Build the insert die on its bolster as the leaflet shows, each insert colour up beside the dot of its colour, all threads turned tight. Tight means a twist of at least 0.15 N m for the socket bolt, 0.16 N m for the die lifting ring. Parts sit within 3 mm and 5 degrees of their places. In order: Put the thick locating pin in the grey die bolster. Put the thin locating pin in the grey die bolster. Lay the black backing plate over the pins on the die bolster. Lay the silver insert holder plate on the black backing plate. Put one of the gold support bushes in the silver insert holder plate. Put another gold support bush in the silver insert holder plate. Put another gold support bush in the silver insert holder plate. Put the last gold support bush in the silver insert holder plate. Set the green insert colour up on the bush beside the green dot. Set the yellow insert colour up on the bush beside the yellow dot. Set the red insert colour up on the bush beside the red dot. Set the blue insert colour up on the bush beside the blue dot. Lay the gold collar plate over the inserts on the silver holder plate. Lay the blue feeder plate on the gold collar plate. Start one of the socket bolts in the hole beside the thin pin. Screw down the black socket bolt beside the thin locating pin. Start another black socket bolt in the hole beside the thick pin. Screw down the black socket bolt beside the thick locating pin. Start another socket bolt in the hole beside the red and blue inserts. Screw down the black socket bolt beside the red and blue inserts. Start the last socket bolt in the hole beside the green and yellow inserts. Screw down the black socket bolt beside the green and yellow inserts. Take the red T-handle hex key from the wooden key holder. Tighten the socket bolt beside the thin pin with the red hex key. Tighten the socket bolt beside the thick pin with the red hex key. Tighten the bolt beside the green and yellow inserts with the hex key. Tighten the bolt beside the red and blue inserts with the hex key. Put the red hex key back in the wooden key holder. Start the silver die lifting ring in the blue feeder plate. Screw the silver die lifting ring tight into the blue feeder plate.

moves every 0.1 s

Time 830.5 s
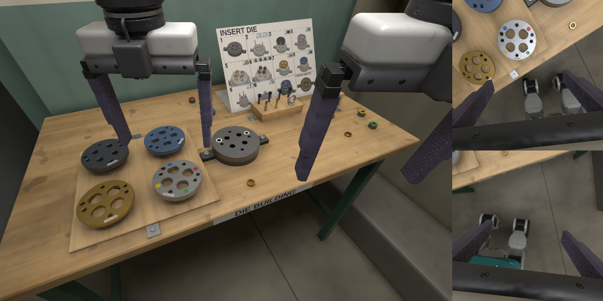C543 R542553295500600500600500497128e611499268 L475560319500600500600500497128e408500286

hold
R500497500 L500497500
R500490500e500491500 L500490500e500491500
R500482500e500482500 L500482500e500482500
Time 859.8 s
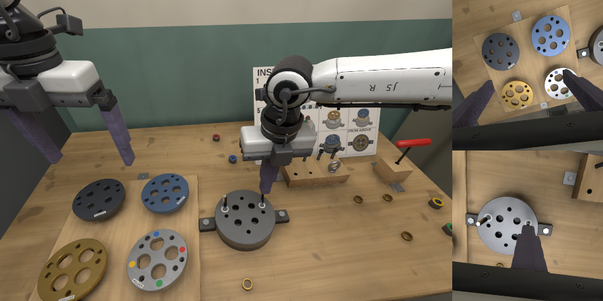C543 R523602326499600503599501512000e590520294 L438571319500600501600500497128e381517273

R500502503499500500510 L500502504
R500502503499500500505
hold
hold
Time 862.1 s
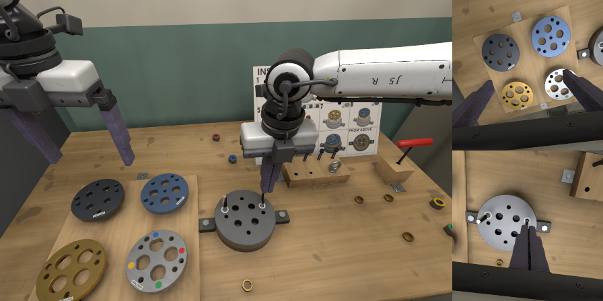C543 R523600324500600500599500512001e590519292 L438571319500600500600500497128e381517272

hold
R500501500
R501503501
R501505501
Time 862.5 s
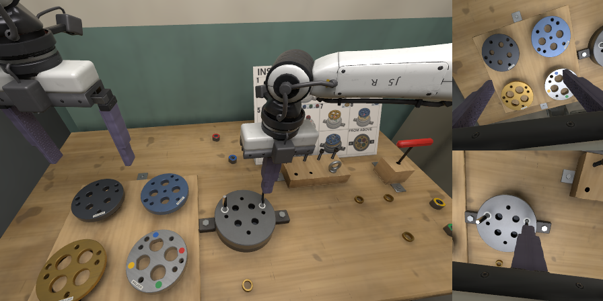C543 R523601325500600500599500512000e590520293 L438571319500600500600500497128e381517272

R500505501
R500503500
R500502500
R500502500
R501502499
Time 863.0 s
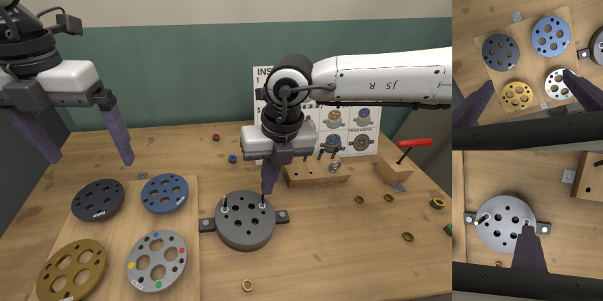C543 R523602325500600500599500512000e590520293 L438571319500600500600500497128e381517272

hold
R502503499
R502503499
hold
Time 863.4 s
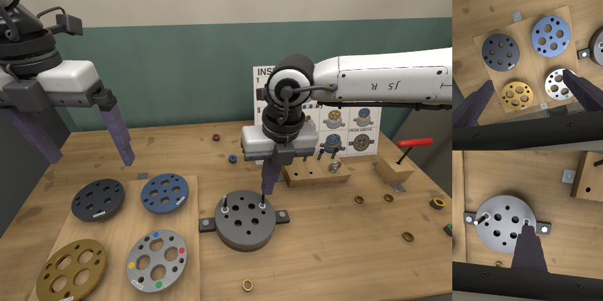C543 R524602325500600501599500512000e591520293 L438571319500600500600500497128e381517272

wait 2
R502504499
R502506499
R502507499
R502508499
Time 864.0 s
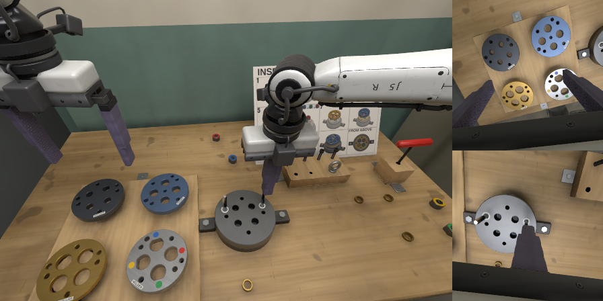C543 R524602325499600501599501512000e591521293 L438571319500600500600500497128e381517272

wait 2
R503509499
R503510498
R503511499
R502512499
hold
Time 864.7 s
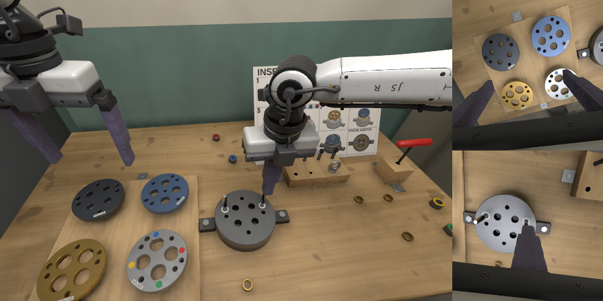C543 R524602325499600501599501512000e591521293 L438571319500600501600500497128e381517273

hold
R503513499
R503514499
hold
R502515499
hold
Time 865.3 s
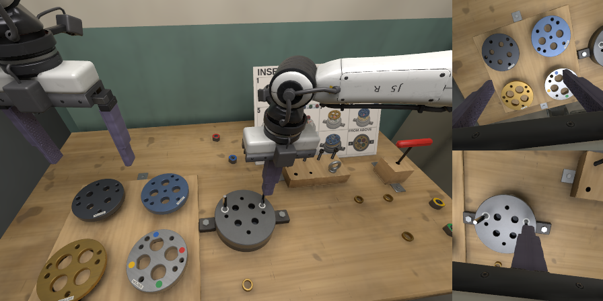C543 R524602325499600501599501512000e591521293 L438571319500600501600500497128e381517273

hold
R503513499
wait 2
R503514499
R504515499
R504516499
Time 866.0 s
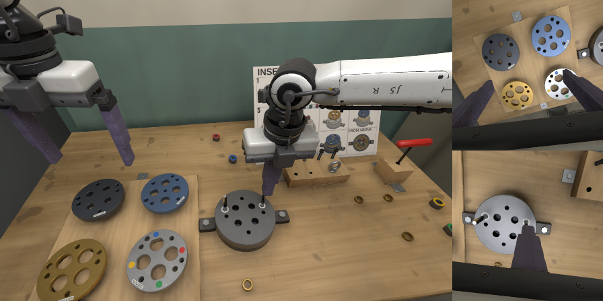C543 R524603325499600501599501512000e592521293 L438571319500600501600500497128e381517273

R503516499
hold
hold
hold
R503514499
R503516499
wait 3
R502512499
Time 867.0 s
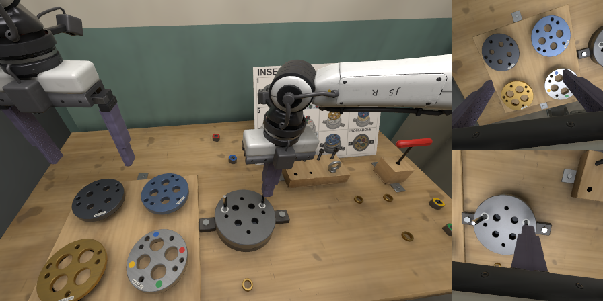C543 R524604325499600501599501512000e592522293 L438571319500600501600500497128e381517273

R501508500
R500504500
R500500500
R500497500
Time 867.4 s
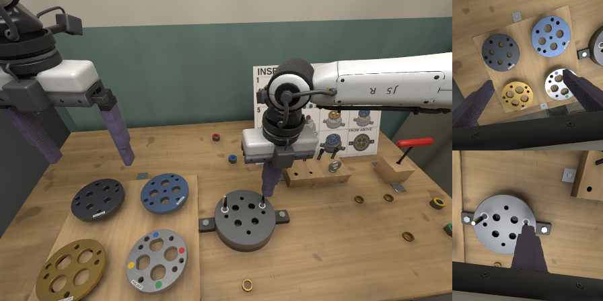C543 R524603324500600500599500512000e591521293 L438571319500600500600500497128e381517272

R499493500500500500530
R499492500
R500495501
R500498501
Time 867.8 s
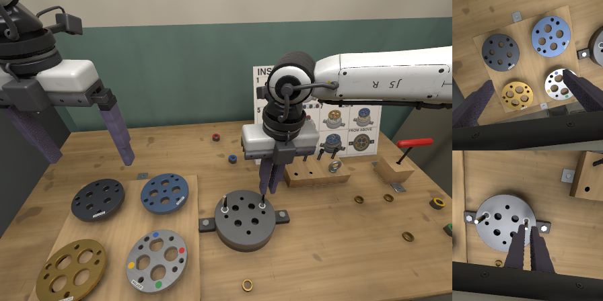C543 R524601324500600500599500512021e591520292 L438571319500600500600500497128e381517272

R500499500
hold
hold
hold
hold
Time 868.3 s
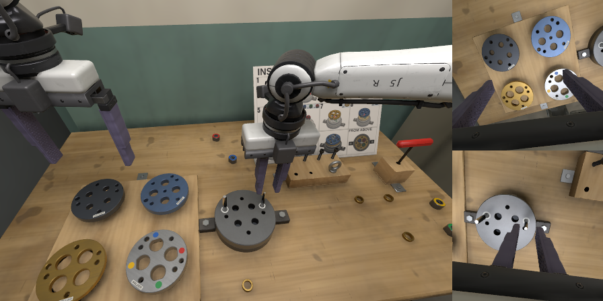C543 R524601324500600500599500512030e591520292 L438571319500600500600500497128e381517272

R507496499500501500508 L495506503500499500500
R516491497e513492492 L487513506500497500500
R530494495500502500500 L475524511500495500500
R544501492500504500500 L466533516500493500500
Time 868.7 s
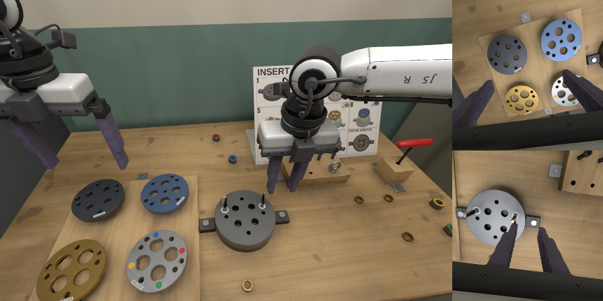C543 R534599323500600500600500509038e597518289 L430579323500600500600500503128e379520270

R555507490500505500500 L463540518500493500500
R561509489500505500500 L465543517500493500500
R564510489499506499500e542508463 L474544512500495500500
R564512489499506499500e538509460 L485544507501497500500
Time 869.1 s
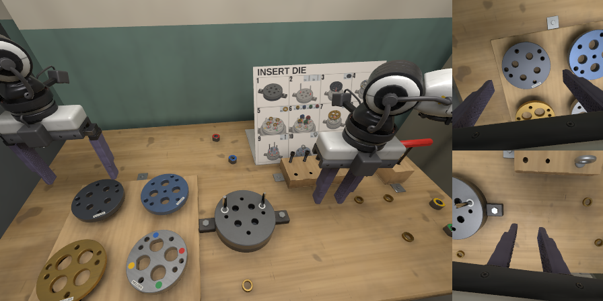C543 R560602318500600500600500500038e617522274 L417598329500600499599500511128e375528267

R564514489500505499500e534511458 L494542503
R564514488500505499500 L499537501
R563512488499506499500 L501526501e501503502
R563511489499506499500 L500516500e501502502
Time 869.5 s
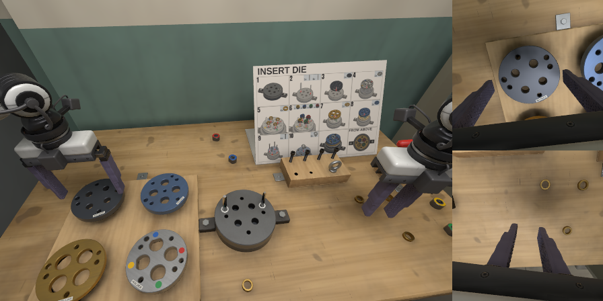C543 R588608313500600500600500492038e631528255 L416612329500600500599500512128e375532268

R558509490500505499500 L500507500e500501500
R549507491500504499500
R535505494500503499500
R521503497500502499500
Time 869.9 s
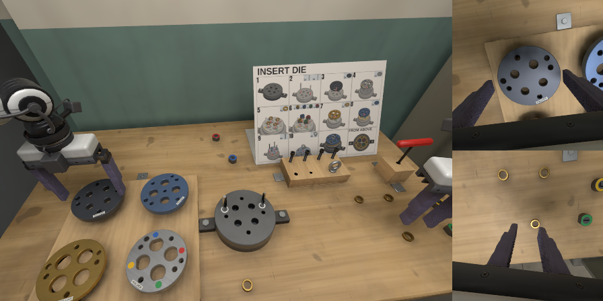C543 R607611310500600500599500487038e636532242 L416613329500600500599500512128e375533268

R509501499
R502501500 L500501500
R500501500
hold
L500500500
hold
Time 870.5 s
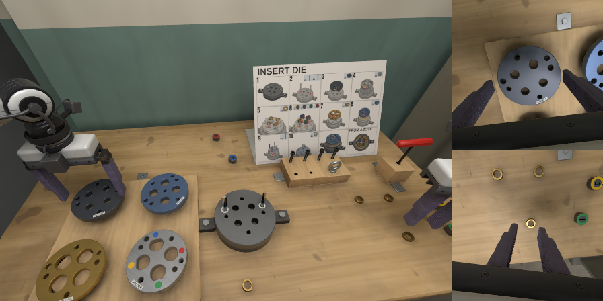C543 R608611310501600500599499486038e636533241 L416613329500600500599500512128e375533268

L500501500
L501506500
L502511500
L502513500
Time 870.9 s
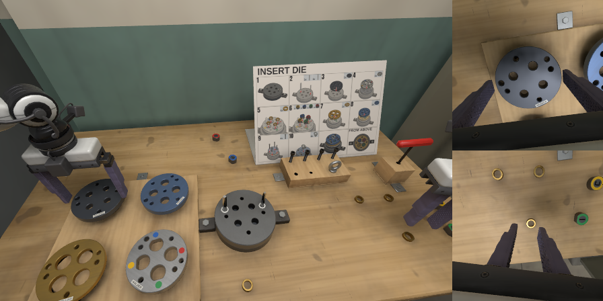C543 R608611310501600500599499486038e636533241 L417616329500600500599500512128e375533268

L501513500500500500460
L500509500500500500460
L500503500500500500460
hold
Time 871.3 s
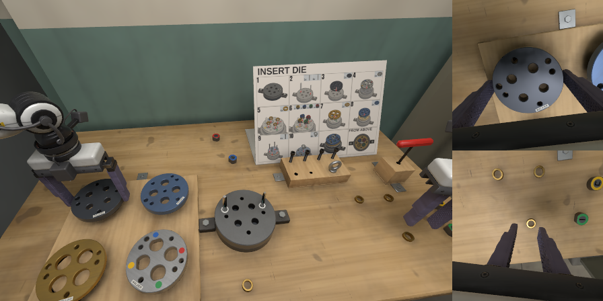C543 R608611310501600500599499486038e636533241 L417619329500600500599500512128e375535269

hold
L500500500500500500490
L500500500500500500490
L500500500500500500490
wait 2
L500492500
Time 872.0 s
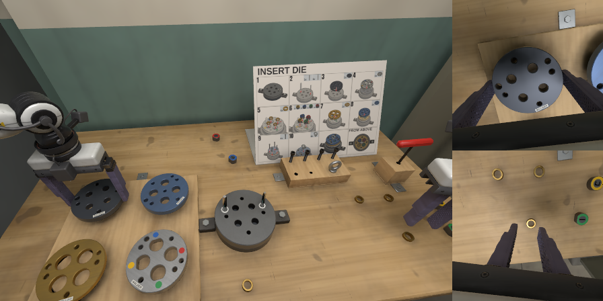C543 R608611310501600500599499486038e636533241 L417619329500600500599500512123e375535269

L501483500
L509465500
L519453499501502500500
L534448497501504500500
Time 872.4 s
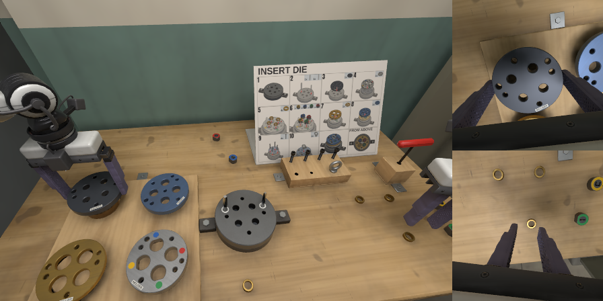C543 R609611310501600500599499486038e636533241 L421608328500600500599500511123e376532269

L546455495500505500500e516480518
L554471494500505500500e521485524
L557486493500506500500e525490527
L558494492500506499500e529492528
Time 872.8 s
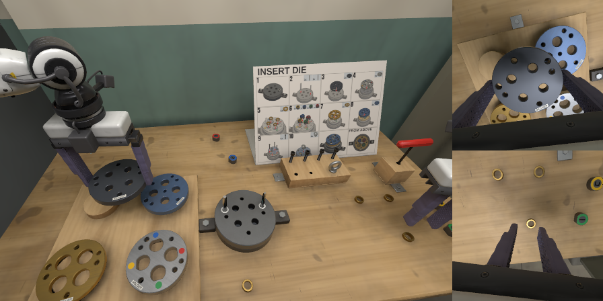C543 R608611310501600500599499486038e636533241 L442597326499600500600501503123e385526279

L558495493500506499500e532492527
L558495493501507500500e536493527
L558495493501507500500e539494526
L557496492500506499500e542495524
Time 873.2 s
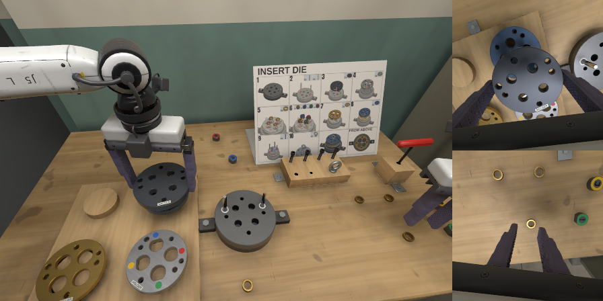C543 R608611310501600500599499486038e636533241 L468597323499600500600501493123e400523291

L557496492500506499500e544496521
L557496493500506499500e546497518
L557495493500506499500e548498515
L555495493500506500500e550499512
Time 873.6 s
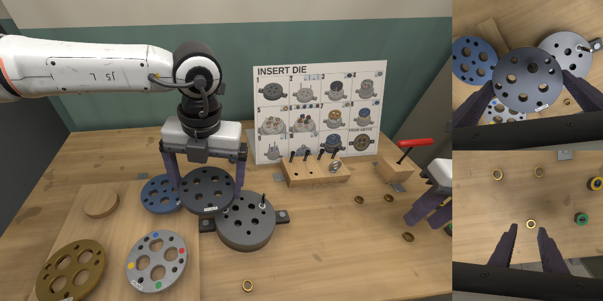C543 R608611310501600500599499486038e636533241 L493597320500600499599500485123e421522300

L551496493501505500500e546499508
L539499495501504499500e535500504
L526503496501503499500e523503502
L512507498e511504501
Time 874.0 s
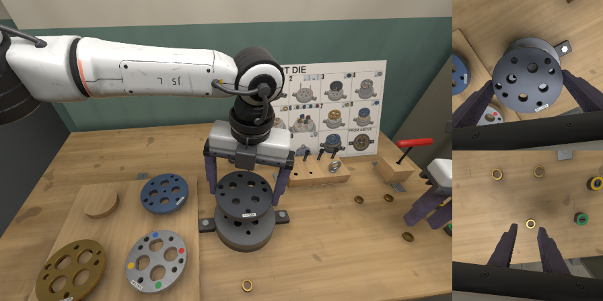C543 R608611310501600500599499486038e636533241 L511598318500600500598500478123e437524302

L503508500e503504501
L499504501e500504501
L499499500
hold
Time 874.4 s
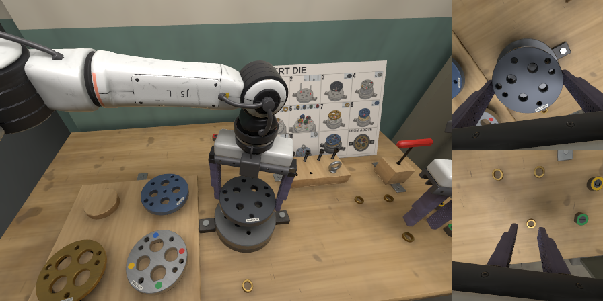C543 R608611310501600500599499486038e636533241 L512602318500600500598500478123e439526303

hold
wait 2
L499498500
L499501500500501500500e500500500
L500506499e501501500
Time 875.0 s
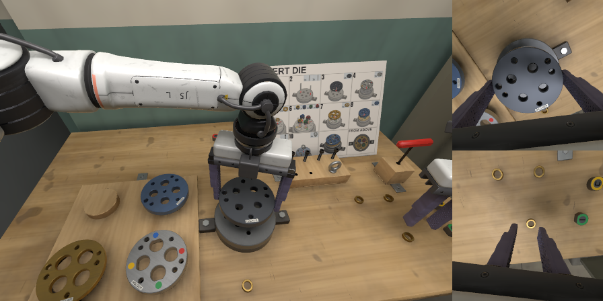C543 R608611310501600500599499486038e636533241 L511603318500600500597500477123e438526303

L500509499e502505501
L500510499e501506501
L500510500e502506501
L500510499e503505501
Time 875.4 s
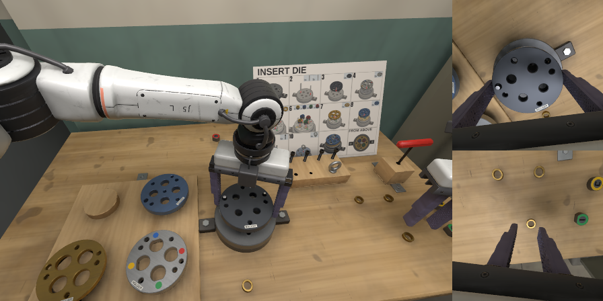C543 R608611310501600500599499486038e636533241 L511610318500600500597500477123e439530303

L500510499e500504500
L500510500e500504500
L500509500e503506501
L500506499e501503500
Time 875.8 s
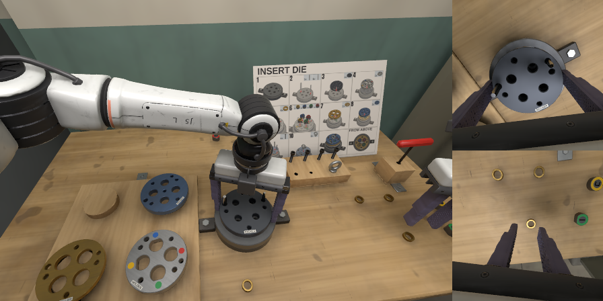C543 R608611310500600500599500486038e636533241 L511616318500600500597500477123e439533304

Re500501500 L500503499e501502500
Le499501500
hold
hold
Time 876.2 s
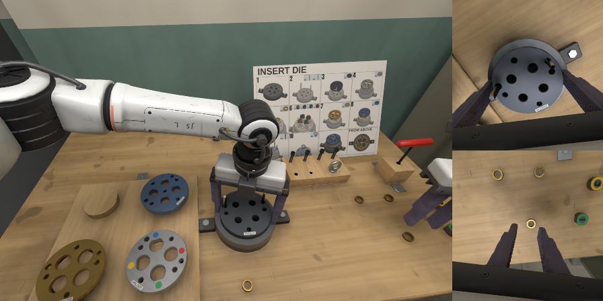C543 R608611310501600500599499486038e636533241 L512617318500600500597500477123e440533304

hold
L500501500500500500510
hold
L500500500
hold
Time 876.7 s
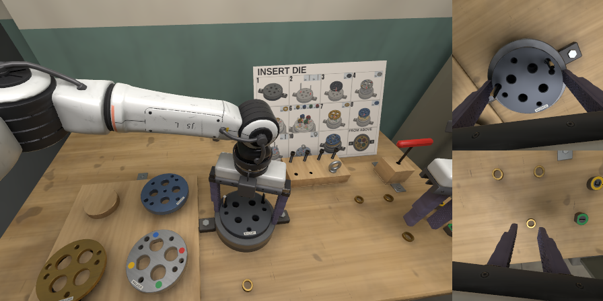C543 R608611310501600500599499486038e636533241 L512617318500600500597500477128e440533304

hold
hold
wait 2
L499493499
L499484499
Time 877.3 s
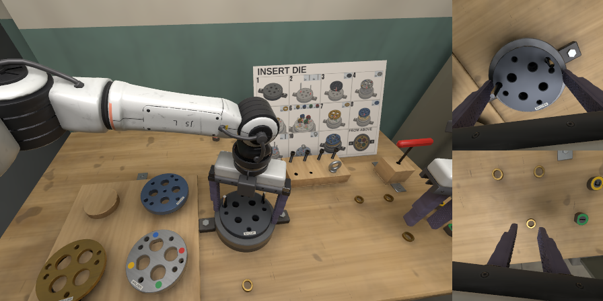C543 R608611310501600500599499486038e636533241 L511616318500600500597500477128e439533304

L496480498
L491481495500499500500
L479488489e478487497
L467496482499498500500
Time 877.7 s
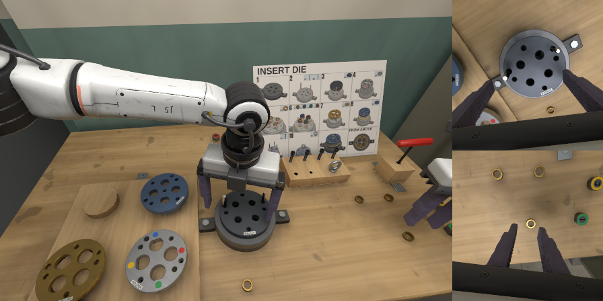C543 R608611310500600500599500486038e636532241 L505608314500600501598500478128e433527303

R500499500 L455500475499497500500
L447500471500497500500
L443500470500497501500
L444501470499497501500
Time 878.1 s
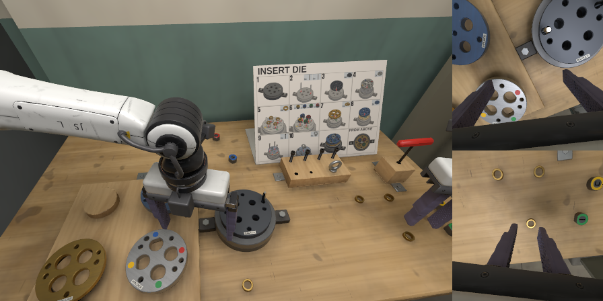C543 R609610310500600500599500486038e636533241 L482608302501600501599500483128e411525297

L449503472
L455506475499498501500e457501475
L468510483e472503482
L481511490499499501500e483504489
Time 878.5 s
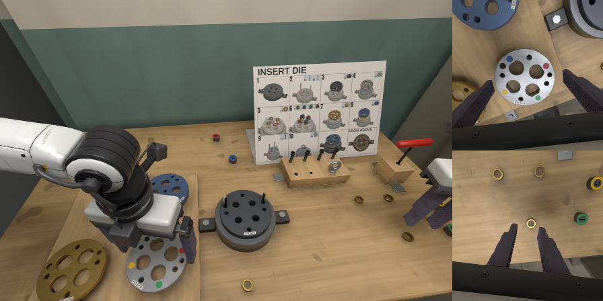C543 R609611310500600500599500486038e636533241 L466612293501600500599499485128e393527287

L491508495
hold
L500501500
hold
